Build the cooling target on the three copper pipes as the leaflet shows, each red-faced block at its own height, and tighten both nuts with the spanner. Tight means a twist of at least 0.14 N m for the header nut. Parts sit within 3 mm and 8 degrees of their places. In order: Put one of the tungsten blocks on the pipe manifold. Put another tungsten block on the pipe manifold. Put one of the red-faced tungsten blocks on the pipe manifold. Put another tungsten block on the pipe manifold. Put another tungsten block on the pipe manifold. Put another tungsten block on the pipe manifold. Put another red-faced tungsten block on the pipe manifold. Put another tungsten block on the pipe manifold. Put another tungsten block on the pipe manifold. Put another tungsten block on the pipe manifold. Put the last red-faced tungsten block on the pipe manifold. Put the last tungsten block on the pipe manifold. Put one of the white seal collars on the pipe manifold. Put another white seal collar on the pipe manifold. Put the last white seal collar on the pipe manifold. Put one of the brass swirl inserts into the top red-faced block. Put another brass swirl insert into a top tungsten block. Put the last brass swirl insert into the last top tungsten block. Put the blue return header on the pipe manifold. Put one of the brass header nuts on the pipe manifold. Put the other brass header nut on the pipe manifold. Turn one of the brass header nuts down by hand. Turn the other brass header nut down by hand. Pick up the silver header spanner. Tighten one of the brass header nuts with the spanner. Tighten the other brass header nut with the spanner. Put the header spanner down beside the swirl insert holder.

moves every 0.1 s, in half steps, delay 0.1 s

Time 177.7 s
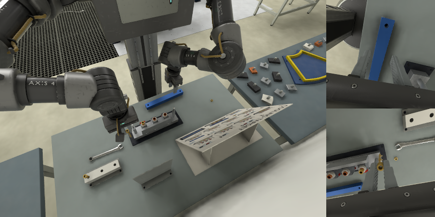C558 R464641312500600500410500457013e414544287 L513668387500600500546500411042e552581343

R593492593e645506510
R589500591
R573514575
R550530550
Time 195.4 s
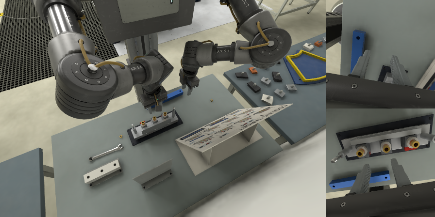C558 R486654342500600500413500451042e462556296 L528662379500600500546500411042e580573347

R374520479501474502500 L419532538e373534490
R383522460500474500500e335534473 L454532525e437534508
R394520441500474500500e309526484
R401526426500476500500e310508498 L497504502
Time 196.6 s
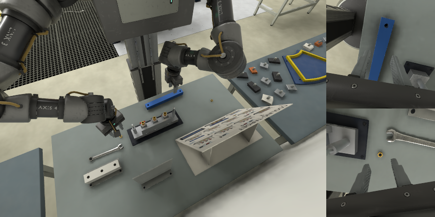C558 R442669321500600500434500425042e396567294 L513668386500600500546500411042e551580342

L494502499
L477518489
L458536479
L445548471
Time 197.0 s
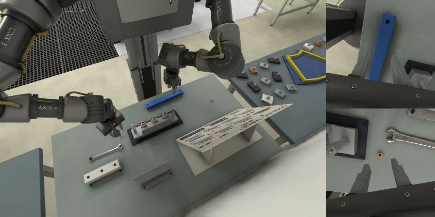C558 R442669321500600500434500425042e396567294 L509672384500600500546500411042e550582343

L442552470e493550527
L462554478e506554533
L487554492e513544528
L502536499
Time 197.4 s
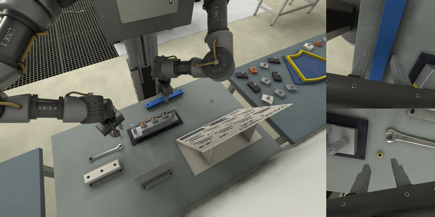C558 R442670321500600500434500425042e396567294 L501682380501600500546500411042e549592349

hold
hold
hold
hold
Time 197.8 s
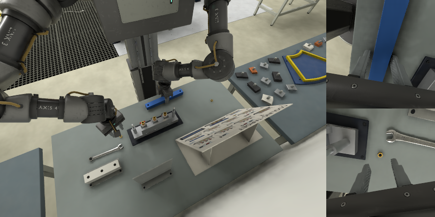C558 R442669321500600500434500425042e396567294 L501684380500600500546500411042e550593349

hold
L501500502500500500460
L501500502500500500460
L500500500500500500460
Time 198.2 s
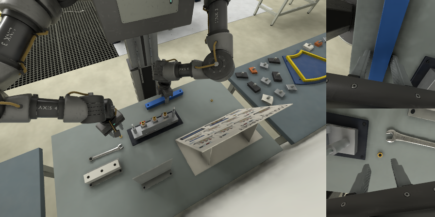C558 R442669321500600500434500425042e396567294 L501684380500600500546500411030e550593350

L500500500500500500470
hold
hold
R490492500500502500500 L498484501500502500500
R469480498500508500500 L497456500500506500500
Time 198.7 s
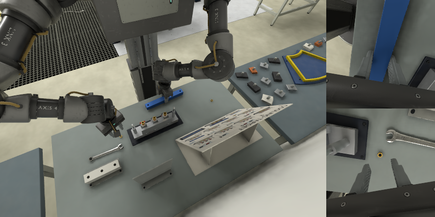C558 R442669321500600500434500425042e396567294 L502684380500600500546500411030e550593350

R439468494500518500500 L496426498498524501500
R414460493502528499500 L497406495497552500500
R408462492502530499500 L495398489496576498500
R424480493500524500500 L494404485496590498500e447392454
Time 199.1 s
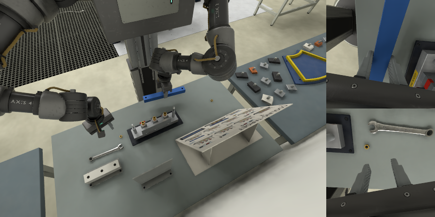C558 R429663319500600500424500435042e383561298 L501669379500600499522499403030e547584344

R452494495500514500500 L493420480494594499500e457394460
R478500496 L497430475496598501500e482410471
L495438469495598503500e507432483
L492444464495598503500e521440485
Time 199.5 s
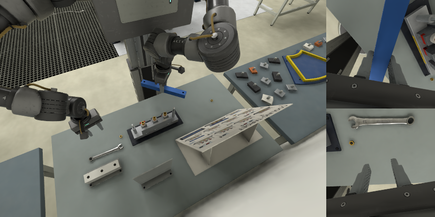C558 R420661318500600500418501442042e370557304 L499652374497600496448495415030e540562336

L488452459495598503500e533450488
L485460454496598505500e549458492
L482468451497598507500e552466497
L483476446499598506500e549474500
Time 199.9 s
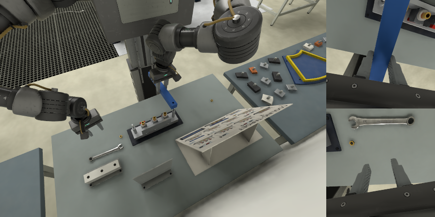C558 R420661318500600500418500442042e370557304 L497644366492600497409491460030e546554334

L484484443499598506500e546490502
L484490440499598506500
L482496437500598507500
L481500432502598506500
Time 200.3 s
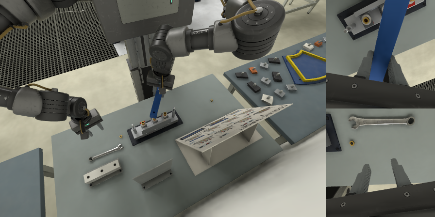C558 R420661318500600500418500442042e370557304 L494642355488599504405488528030e554551334

L479506426502596506500
L479514422503592505500
L480526428502574503500
L487540448500550503500
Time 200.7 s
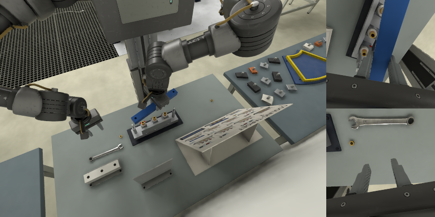C558 R420661318500600500418500442042e370557304 L489644340491599515443483580030e551548333

L495538472500528503500
L500520490
hold
hold
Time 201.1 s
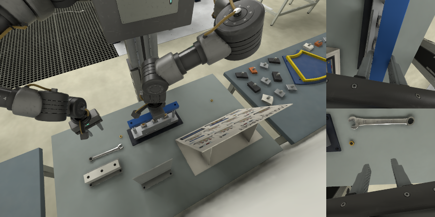C558 R420661318500600500418500442042e370557304 L488651334492598516458482589030e545551333

hold
hold
hold
L501500502
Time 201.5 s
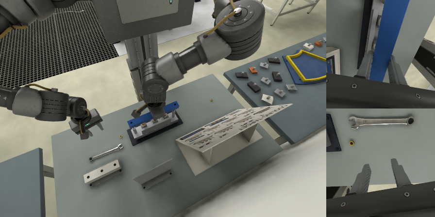C558 R420661318500600500418500442042e370557304 L488651334492598516458482589030e545551334

L501504502
L503508500
L501506502
L499502506
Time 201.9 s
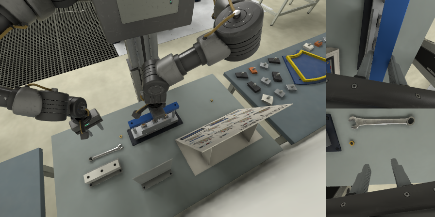C558 R420661318500600500418500442042e370557304 L488652334492598516458482589030e545552334

L498500511
L496498508
L495498503
L497500502498500497500
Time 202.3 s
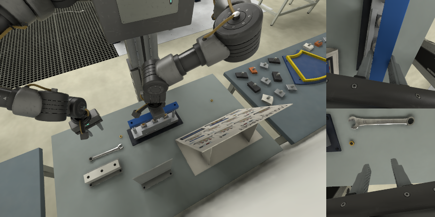C558 R420661318500600500418500442042e370557304 L488653335493599516458483589030e544553334

L501500504493500497500
L502500503489500495500
L501502502485500493500
L501504502484500492500e481508501
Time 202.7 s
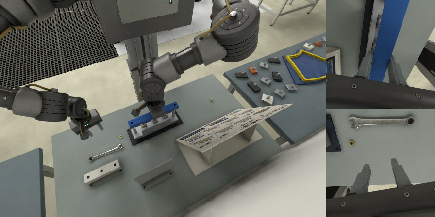C558 R420661318500600500418500442042e370557304 L488653335495599510458489590030e543552334

L500504500484500492500
L500504497488500494500e488518504
L500504493
L499504498e505520504
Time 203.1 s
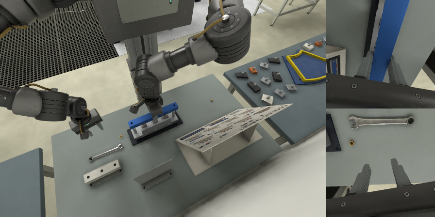C558 R420661318500600500418500442042e370557304 L488655335500600500457500590030e540555334

L500502503e502520503
L497500507e502518503
L500498507e501510502
L503498508e507500500
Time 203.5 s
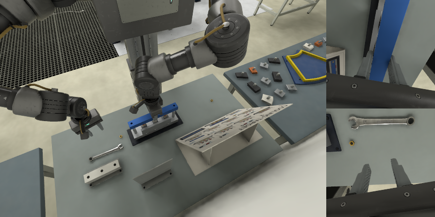C558 R420661318500600500418500442042e370557304 L487656335501600500457501590030e541559335

L507500503
L506498498
L507498495
L504500499
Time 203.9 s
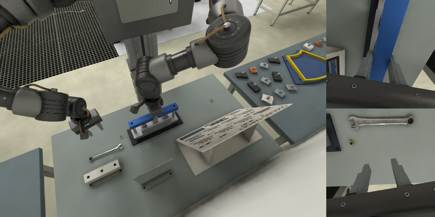C558 R420661318500600500418500442042e370557304 L488656335500600500458500591030e542559335

L498500504
L497500507
L500500503
L500502500
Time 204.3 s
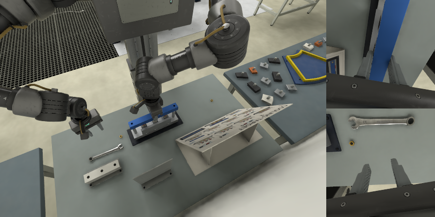C558 R420661318500600500418500442042e370557304 L488656335500600500457500590030e541559335

L502506499
L502508499
L502508499
L501508502
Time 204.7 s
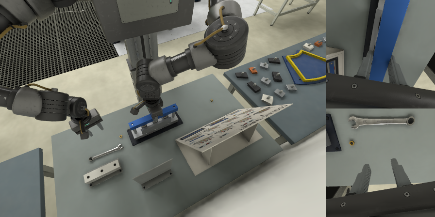C558 R420661318500600500418500442042e370557304 L488658335500600500457500590030e541560335

L501510502
L501510502
L501508502
L501506502
